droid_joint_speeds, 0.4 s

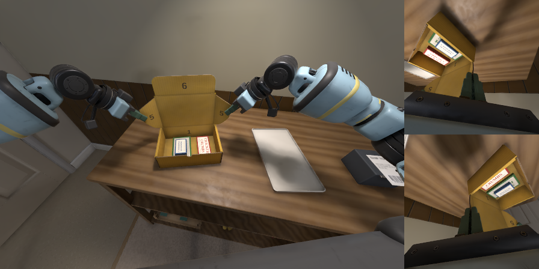R joints 107 45 -70 97 84 -69 -2, 608 -163 173, 37 45 -82, -78 62 -1, 2. L joints 115 45 -81 94 92 -62 -6, 616 163 168, 34 -46 -82, 81 59 0, 3. Torso joints 396. Base. Head -7 46. Camera 198 -10 482, 69 -8 -72, -12 -99 0

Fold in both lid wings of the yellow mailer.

[0.11, -0.13, -0.24, 0.59, -1.00, -0.31, 1.99, 0.96, -0.07, -0.10, 0.03, 0.66, -1.20, -0.35, 2.09, 0.95, 0.000, 0.000, 0.000, 0.000, 0.00, 0.00]
